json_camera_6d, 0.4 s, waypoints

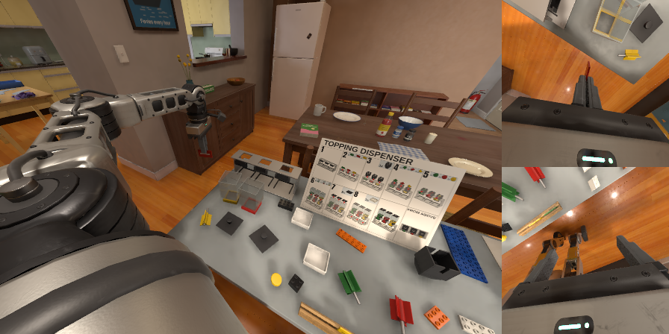R 346 319 112, 0 79 61, 71 43 -56, 110. L -187 -71 673, 0 79 61, -18 60 -78, 2. Base. Head 45 38. Camera 581, 0 -79 -61
{"right": {"position": [0.346, 0.319, 0.112], "rotation": [0.707, -0.434, 0.558, 0.707, 0.435, -0.558], "gripper": 0.110}, "left": {"position": [-0.187, -0.071, 0.673], "rotation": [0.984, 0.110, -0.137, -0.176, 0.603, -0.778], "gripper": 0.002}, "base": [0.000, 0.000, 0.000], "head": [0.786, 0.662]}

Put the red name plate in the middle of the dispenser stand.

{"right": {"position": [0.346, 0.320, 0.111], "rotation": [0.708, -0.434, 0.558, 0.707, 0.435, -0.558], "gripper": 0.110}, "left": {"position": [-0.186, -0.071, 0.672], "rotation": [0.982, 0.118, -0.149, -0.190, 0.605, -0.773], "gripper": 0.000}, "base": [0.000, 0.000, -0.153], "head": [0.785, 0.662]}
